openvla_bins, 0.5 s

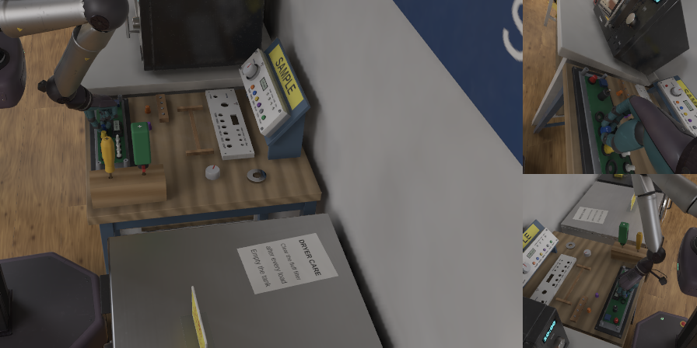R -456 -138 1913, 6 74 66, 48 -61 63, 8, tips 15 35 125, 24 57 126, 7 58 125, -10 41 61, -21 40 55. Base. Camera 1209, 5 -76 -65

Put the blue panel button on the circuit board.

128 129 128 128 128 128 63 128 123 127 128 136 127 128 135 129 128 128 129 128 128 130 128 128 128
